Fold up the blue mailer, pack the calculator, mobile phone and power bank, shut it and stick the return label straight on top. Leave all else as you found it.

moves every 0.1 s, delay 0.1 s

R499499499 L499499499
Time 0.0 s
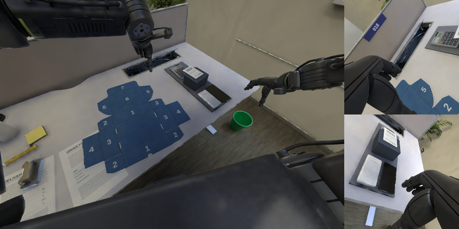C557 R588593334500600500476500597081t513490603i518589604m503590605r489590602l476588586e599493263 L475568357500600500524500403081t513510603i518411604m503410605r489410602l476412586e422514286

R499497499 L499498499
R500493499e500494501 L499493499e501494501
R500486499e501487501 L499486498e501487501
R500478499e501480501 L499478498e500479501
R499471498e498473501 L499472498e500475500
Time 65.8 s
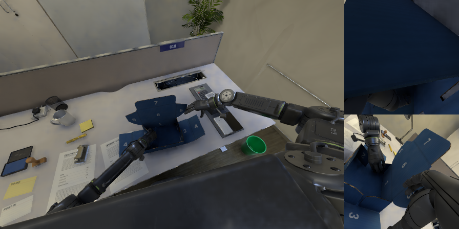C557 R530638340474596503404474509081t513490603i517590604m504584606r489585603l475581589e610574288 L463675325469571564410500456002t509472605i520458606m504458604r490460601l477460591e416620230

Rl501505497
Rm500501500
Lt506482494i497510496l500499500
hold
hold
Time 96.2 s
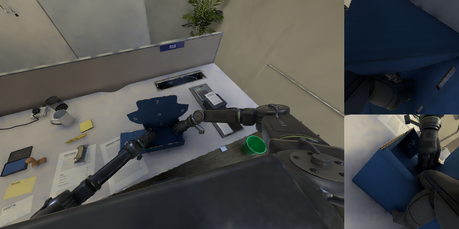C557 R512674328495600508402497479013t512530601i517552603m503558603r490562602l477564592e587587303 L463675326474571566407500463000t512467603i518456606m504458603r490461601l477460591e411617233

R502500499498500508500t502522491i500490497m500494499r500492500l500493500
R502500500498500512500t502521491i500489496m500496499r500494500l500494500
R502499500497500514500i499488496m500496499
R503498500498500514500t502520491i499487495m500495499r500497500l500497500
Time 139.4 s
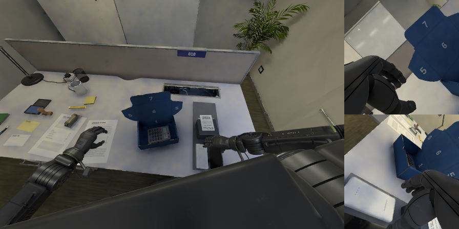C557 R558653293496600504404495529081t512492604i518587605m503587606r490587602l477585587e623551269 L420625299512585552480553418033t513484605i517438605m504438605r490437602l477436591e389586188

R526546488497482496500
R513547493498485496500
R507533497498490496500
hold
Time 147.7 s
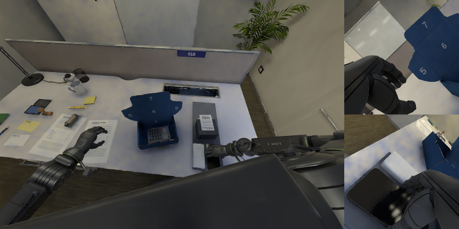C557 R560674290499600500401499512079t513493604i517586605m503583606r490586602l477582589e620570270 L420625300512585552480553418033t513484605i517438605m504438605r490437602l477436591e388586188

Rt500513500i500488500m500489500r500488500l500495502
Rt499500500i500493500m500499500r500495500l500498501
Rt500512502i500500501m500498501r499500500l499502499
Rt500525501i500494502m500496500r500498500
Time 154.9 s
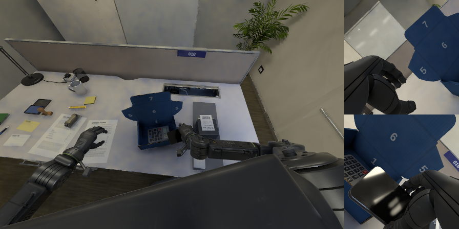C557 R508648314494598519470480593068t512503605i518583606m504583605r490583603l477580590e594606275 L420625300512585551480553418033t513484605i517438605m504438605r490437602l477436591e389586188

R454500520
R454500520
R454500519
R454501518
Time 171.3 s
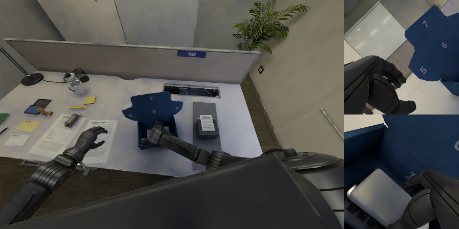C557 R477670326506600501481500598081t513493604i518585605m503586605r490586602l477585587e548624269 L420625299512585552480553418033t513484605i517438605m504438605r490437602l477436591e389586188

R502467497513494506500
R503455496518493509500
R505451497518493510500
R513453498513498514500e532499494
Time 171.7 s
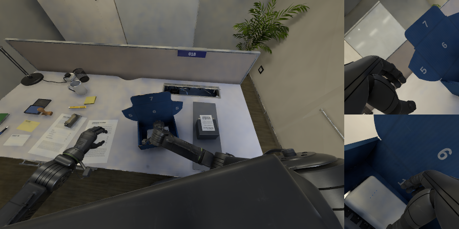C557 R477660326499599515476485596081t513493604i518585605m503586605r490586602l477585587e555624267 L420625299512585552480553418033t513484605i517438605m504438605r490437602l477436591e389586188

R522457499506503517500 L504497501500499500500
R534466501501507520500 L517487511501496500500
R544476502498509521500 L532476521503492500500
R550484502498509522500 L544466530504490500500
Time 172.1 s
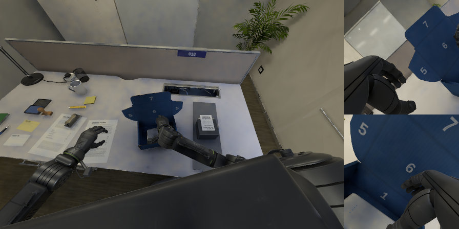C557 R484647326481596522482474595081t513493604i518585605m503586605r490586602l477585587e568623263 L423623301511585552482553417033t513484605i517438605m504438605r490437602l477436591e393593189

R553488502497510522500e553486477 L550461533504488500500
R553490502497510522500e553482477 L551459535504488500500
R553490503497510521500 L551459535504488500500
R552491502498510521500 L551459535505488500500
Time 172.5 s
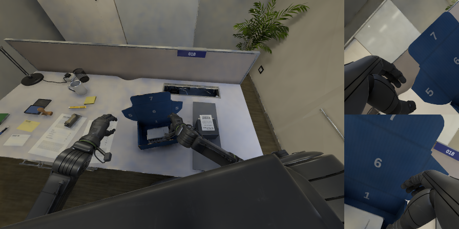C557 R500643327460589522500476597081t513493604i518585605m503586605r490586602l477585587e585618256 L438611313504582557493557418033t513484605i517438605m504438605r490437602l477436591e412616206

R552490502498509521500 L551459534505488500500
R552490502498509521500 L551460535505488499500e564520575
R549489505498509521500 L549465536504488499500e554508572
R540486514498510521500 L537484540504488500500e543501554
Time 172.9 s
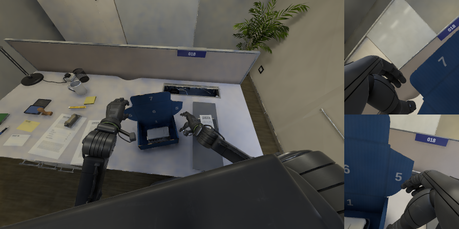C557 R516639328442578525515481597081t513493604i518585605m503586605r490586602l477585587e598609247 L454598325496579561505561421033t513484605i517438605m504438605r490437602l477436591e433625230

R529483524498510521500 L524505541504488500500e527498535
R514481533497510521500 L511514531e513498518
R501480539497510521500 L503511517502496500500e503499507
R492479542498510521500 Le500500501
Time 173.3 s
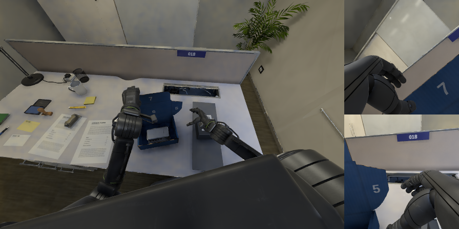C557 R524634336428563529530490595081t513493604i518585605m503586605r490586602l477585587e600608248 L461598337488577562514563424033t513484605i517438605m504438605r490437602l477436591e439625240

R490480540498509520500
R492485528499507514500
R495492514499504508500
R498496504
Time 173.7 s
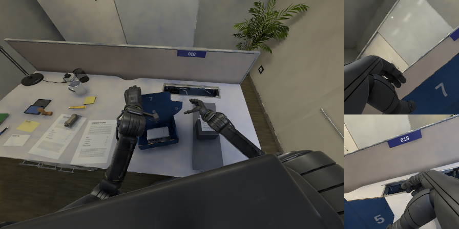C557 R522628349420548535540499592081t513493604i518585605m503586605r490586602l477585587e594612253 L462599338488577563514564424033t513484605i517438605m504438605r490437602l477436591e440625239

hold
hold
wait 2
R499500499
R498500499 L499499499
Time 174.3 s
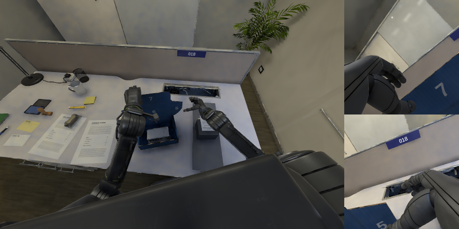C557 R521627349419547536541500591081t513493604i518585605m503586605r490586602l477585587e594612253 L462599338488577563514564424033t513484605i517438605m504438605r490437602l477436591e440625239

hold
hold
L499500499
hold
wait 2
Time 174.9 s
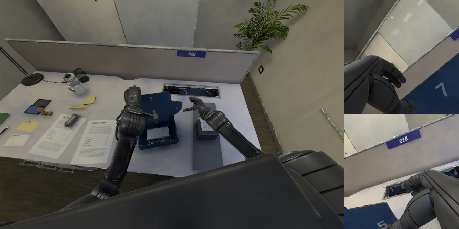C557 R521627349419547536540500591081t513493604i518586605m503586605r490586602l477585587e593613253 L461599338488577563514564424033t513484605i517438605m504438605r490437602l477436591e440625239

Ri500501500
Rt500498499i500503499m500502500r500502500 L499499499
Rt500497499i500503499m500503500r500503500l500502499
Ri500503499m500503500r500504500
Rm500502500l500503498
hold
Rl500501499
hold
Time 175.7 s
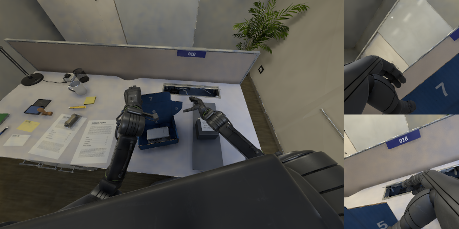C557 R521627349419547536540500591081t513490603i518590604m503589605r490590602l477585587e593613253 L461599338488577563514564424033t513484605i517438605m504438605r490437602l477436591e440625239

hold
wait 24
Re503498502
Re510492508
Re517485515
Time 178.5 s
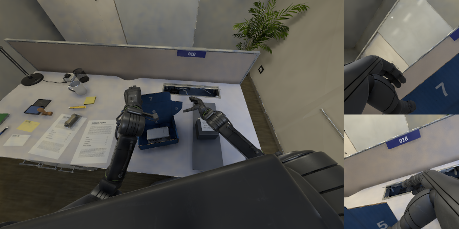C557 R521627349419547536541500591081t513490603i518590604m503589605r490590602l477587586e594612254 L461599338488577563514564424033t513484605i517438605m504438605r490437602l477436591e440625239

Re522479520
Re523476523
Re519479520
hold
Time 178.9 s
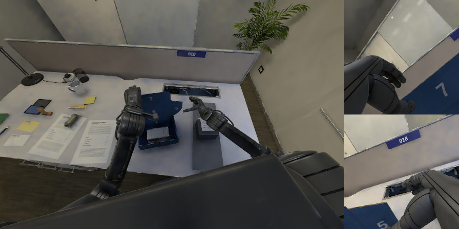C557 R521627349419547536541500591081t513490603i518590604m503589605r490590602l477587586e601605261 L461599338488577563514564424033t513484605i517438605m504438605r490437602l477436591e440625239

hold
R499499498
hold
hold
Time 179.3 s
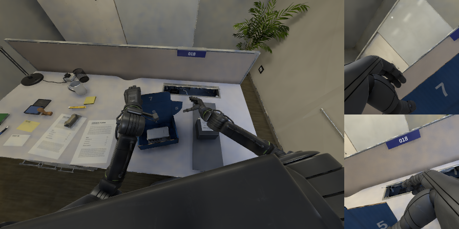C557 R521627349419547536541500591081t513490603i518590604m503589605r490590602l477587586e602604262 L461599338488577563514564424033t513484605i517438605m504438605r490437602l477436591e440625240

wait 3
Rt500510501i500491501m500494500r500494500l500495502 L499508504e491498502
Rt500516501i500485501m500489500r500488500l500491504 L498516511501499500500t500496500i500502500m500503500r500503500l500504500e483496505
Rt500515501i500485501m500488500r500488500l500490505 L497522516t500494500i500504500m500505500r500505500l500506500e478495508
Rt500513500i500488500m500488500r500488500l500489502 L496523517t500494500m500505500r500505500l500506500e478494510
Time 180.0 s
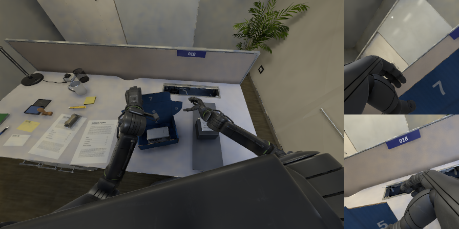C557 R521627349419547536540500591063t513503604i518576605m503580605r490580602l477577591e602604262 L461603341487577563515564425029t513481605i517440605m504440605r490439602l477439591e436624241

Rt500513500i500488500m500488500r500488500l500488501 L497516511t500495500i500504500m500505500r500505500l500505500e481494509
Rt500506500i500489500m500488500r500488500 L498508505t500495500i500504500m500505500r500505500l500505500e484494508
Rt500505500i500495500m500490500r500490500l500496500 Lt500495500i500504500m500505500r500505500l500505500e487495506
Rt500503500i500497500m500495500r500495500l500498500 Lt500495500i500504500m500505500r500505500l500499500e489496506
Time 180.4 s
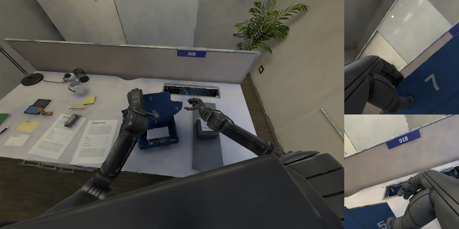C557 R521627349419547536540500591040t513513605i518564605m503566605r490566602l477566592e602604262 L461607344487576563515565425017t513475605i517444605m504446605r490446602l477445591e430622243

Rt500501500m500500499r500497500 L499500499t500495500i501504500m500505500r500505500
Rt500509499i500494500m500499500 Lt499500500i501504500m500505500r500505500
Rt500501500i500499500 Li500504500m500505500r500505500
Rt500508499i500496499m500496500 L500499499500499500500i500504500m500505500r500505500
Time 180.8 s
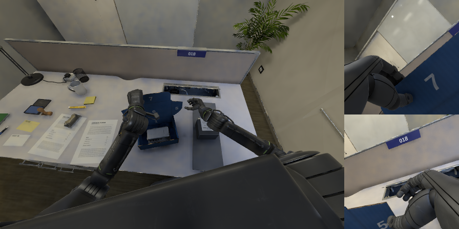C557 R521627349419547536541500591031t513518604i518560605m503564605r490563602l477565592e602603262 L460607344487576563515564425010t513473605i518449605m504452605r490451602l477442591e428621244

Rt500498500i500502500m500499500 Li500504500m500505500r500505500
Rt500498500i500502500 Li500505500m500505500r500502500
Li500505500r500500499
Lt500497499i500503500m500501499r500501499
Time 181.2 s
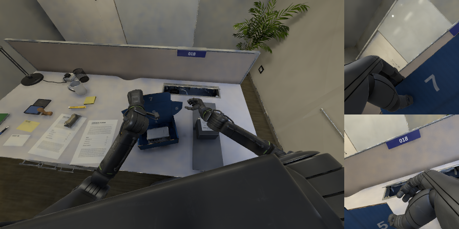C557 R521627349419547536540500591033t513517604i518562605m503563605r490563602l477565592e602603262 L461607344487576563516564425007t512474605i518453606m504457606r489454602l477442591e429622244

L499500499t501488496i499503498m500502498r500502499
Lt502480493i499507496m500503497l500501500
L500501493504500500500t503475490i499510495m500506497r500503499
L502502481512500502500t503478491
